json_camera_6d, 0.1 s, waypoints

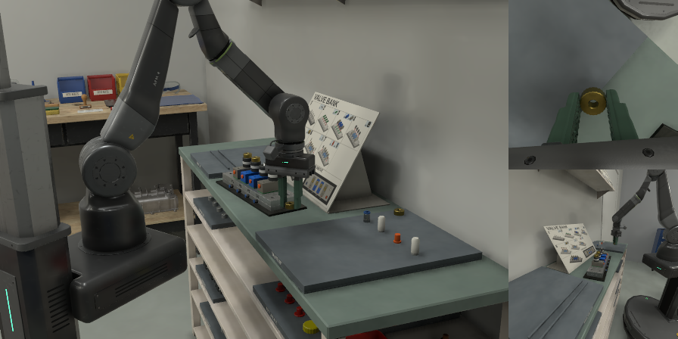R 88 80 1375, 3 96 27, -88 -11 46, 26. Base. Camera 548, -3 -96 -28
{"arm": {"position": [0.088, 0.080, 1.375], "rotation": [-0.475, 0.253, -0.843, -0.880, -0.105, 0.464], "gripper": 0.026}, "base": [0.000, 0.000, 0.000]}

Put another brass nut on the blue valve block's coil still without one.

{"arm": {"position": [0.047, 0.027, 1.454], "rotation": [-0.121, 0.282, -0.952, -0.992, -0.003, 0.126], "gripper": 0.000}, "base": [0.000, 0.000, 0.000]}
